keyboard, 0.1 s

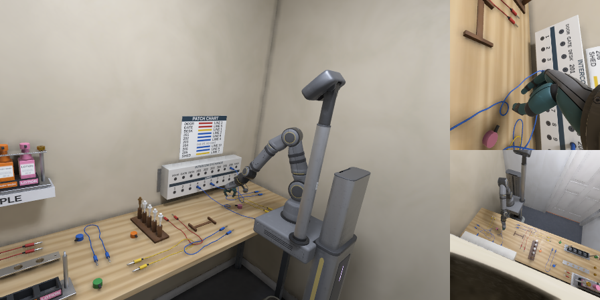R 105 659 1404, 11 92 38, -98 5 17, 15, tips 13 20 105, 13 59 106, 6 36 62. Base. Camera 777, 3 26 96, 99 -11 0

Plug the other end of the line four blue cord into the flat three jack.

> d9 f1 s2 k2 q5 l4 x1
